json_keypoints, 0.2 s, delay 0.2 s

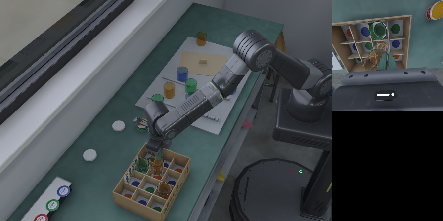R 579 408 953, 0 1 -100, -17 -99 -1, 5. Base. Camera 310 1194 2066, 20 -66 -72, -96 -28 -1
{"arm": {"points": [578.9, 406.6, 1072.8, 581.1, 420.0, 952.9, 576.9, 395.7, 952.6]}, "base": [0.0, 0.0, 0.000]}

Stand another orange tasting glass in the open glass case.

{"arm": {"points": [578.6, 406.5, 1029.2, 580.5, 418.0, 909.3, 577.1, 397.8, 909.0]}, "base": [0.1, 0.1, 0.000]}
